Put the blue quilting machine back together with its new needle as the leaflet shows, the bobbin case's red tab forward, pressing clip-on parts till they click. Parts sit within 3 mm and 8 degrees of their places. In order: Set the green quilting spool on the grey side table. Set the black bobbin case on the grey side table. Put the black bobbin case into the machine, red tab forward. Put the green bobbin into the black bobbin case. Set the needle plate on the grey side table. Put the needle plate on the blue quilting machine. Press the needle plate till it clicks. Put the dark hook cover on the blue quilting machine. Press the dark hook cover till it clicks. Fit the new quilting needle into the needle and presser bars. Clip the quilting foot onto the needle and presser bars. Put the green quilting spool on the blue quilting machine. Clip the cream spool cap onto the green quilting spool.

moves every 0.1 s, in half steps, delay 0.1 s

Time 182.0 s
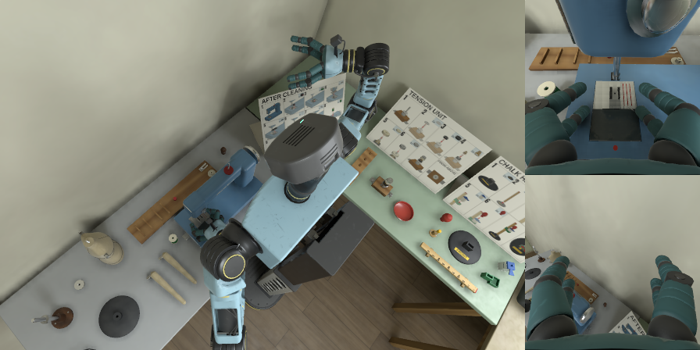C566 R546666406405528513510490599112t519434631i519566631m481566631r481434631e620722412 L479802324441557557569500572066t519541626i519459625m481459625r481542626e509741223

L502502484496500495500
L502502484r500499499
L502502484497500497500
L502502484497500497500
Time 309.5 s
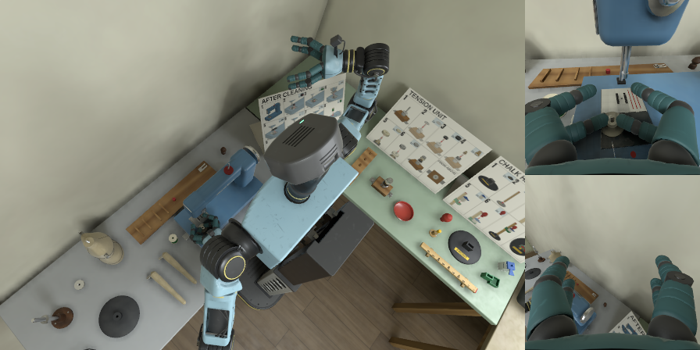C566 R546666406405528513510490599112t519434631i519566631m481566631r481434631e620722412 L476802323437531572575500566042t519531626i519473619m481488608r481512607e500741222

hold
hold
Lt500505497i500497497m500499501r500502502
Lt500496486i500502491
Lt500495486i500503491r500501501
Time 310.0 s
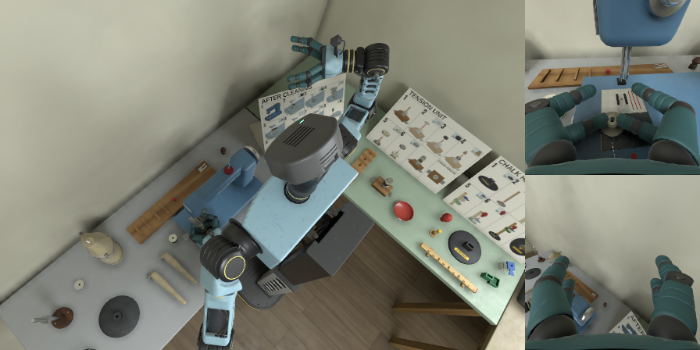C566 R546666406405528513510490599112t519434631i519566631m481566631r481434631e620722412 L476802323437531572575500566045t519533624i519472618m481487609r481513608e500741222

Lt500494488i500505493
Lt500493494i500507497
Lt500492497i500509499
Lt500490498i500512499
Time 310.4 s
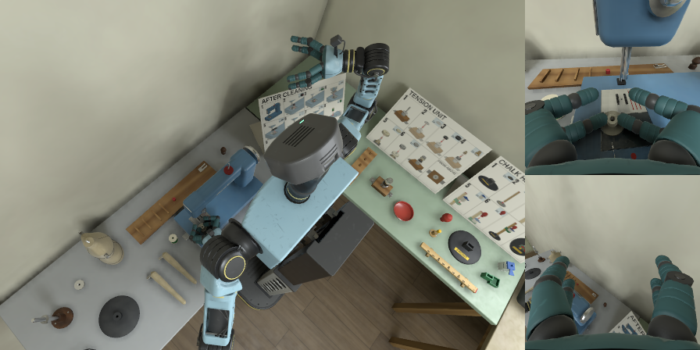C566 R546666406405528513510490599112t519434631i519566631m481566631r481434631e620722412 L476802323437531572575500566030t519524610i519478610m481486609r481514609e499741222

Lt500489499i500506499
Lt500495500i500505500
Lt500495500i500503500
Lt500500499i500503498m500504498r500496498
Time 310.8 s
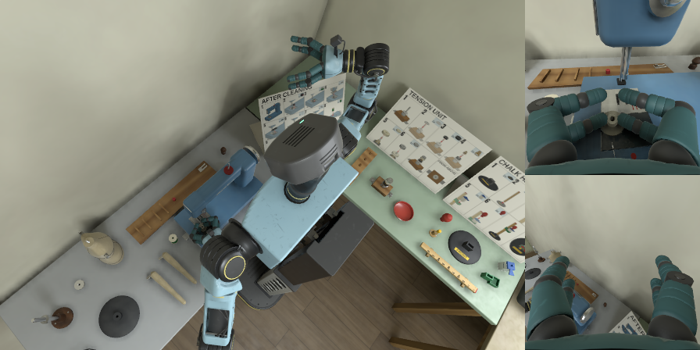C566 R546666406405528513510490599112t519434631i519566631m481566631r481434631e620722412 L476802323437531572575500566011t519514609i519486609m481486609r481514609e499741222

Lt500496496i500508494m500509494r500491494
Lt500494494i500512490m500514489r500486490
Li500510492m500513490
Lt500497498i500505497m500512491r500489492
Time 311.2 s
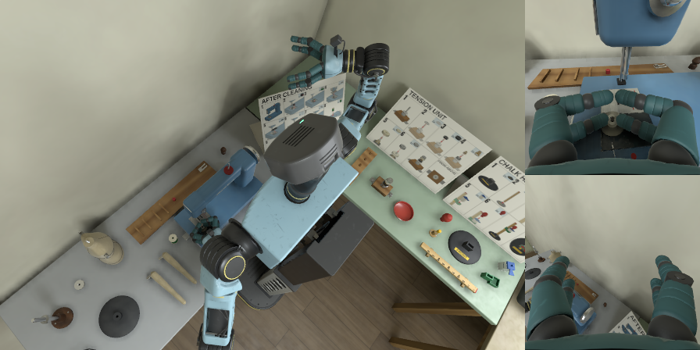C566 R546666406405528513510490599112t519434631i519566631m481566631r481434631e620722412 L476802323437531572575500566000t519509605i519495603m481488608r481512608e500741222

Lt500503504i500492507m500500501r500500501
hold
Lm500501501
Lr500498501
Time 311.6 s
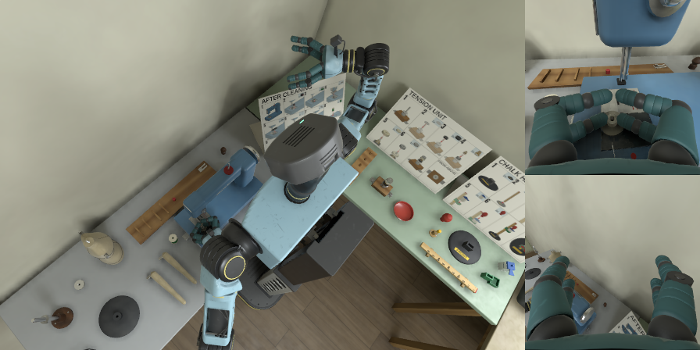C566 R546666406405528513510490599112t519434631i519566631m481566631r481434631e620722412 L476802323437531572575500566006t519511608i519490608m481487610r481513609e499741222

hold
Lm500503499r500497500
Lm500503498
hold
Lm500504497r500497498
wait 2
Lm500504497r500496497
L499498498m500505497
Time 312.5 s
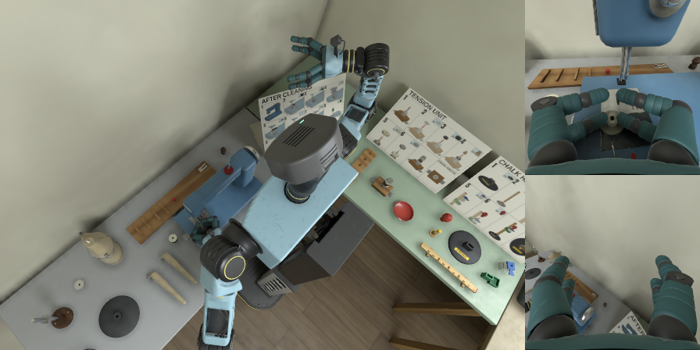C566 R546666406405528513510490599112t519434631i519566631m481566631r481434631e620722412 L476802323437531572575500566007t519512609i519488609m481487610r481513610e499741222

L499490498
L504482498500504500500
L510476498500512500500r500495497
L518476497497524499500m500505496
L526480494495534498500m500506496e440460479
